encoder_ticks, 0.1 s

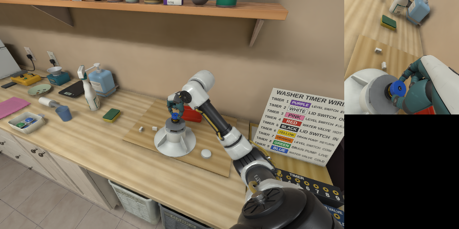R joints 22 43 114 47 -91 8, 492 -373 1084, 0 0 -100, 98 18 0, 15, tips 15 26 124, 16 69 125, 7 44 68, -10 40 60, -21 40 55. Torso joints 424. Base. Head -35 40. Camera 64 -55 1537, 62 -44 -65, -57 -82 0
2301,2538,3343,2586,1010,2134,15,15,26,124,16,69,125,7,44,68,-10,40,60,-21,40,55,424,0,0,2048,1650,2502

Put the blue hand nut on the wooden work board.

2304,2539,3342,2588,1006,2134,0,16,42,120,17,54,121,7,44,65,-10,41,58,-21,39,54,424,0,0,2048,1650,2502
